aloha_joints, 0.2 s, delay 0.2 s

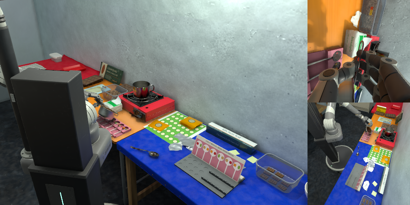R joints -80 68 -53 105 -41 28 108, 658 174 118, 68 -55 -48, 45 -19 87, 0, tips 0 -9 175, 30 3 177, 0 9 179, -30 -4 174. Torso joints 631. Base. Camera -798 -481 917, 87 17 -46, 18 -98 -1
[-1.394, 1.184, -0.933, 1.841, -0.720, 0.490, 1.889, 0.00, 0.000, -0.009, 0.175, 0.030, 0.003, 0.177, 0.000, 0.009, 0.179, -0.030, -0.004, 0.174, 0.631, 0.000, 0.000, 0.000]

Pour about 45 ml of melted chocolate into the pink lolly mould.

[-1.447, 1.189, -0.977, 1.959, -0.714, 0.394, 1.953, 0.00, 0.000, 0.010, 0.165, 0.030, -0.006, 0.173, 0.000, -0.006, 0.173, -0.030, -0.005, 0.173, 0.631, 0.000, 0.000, 0.000]
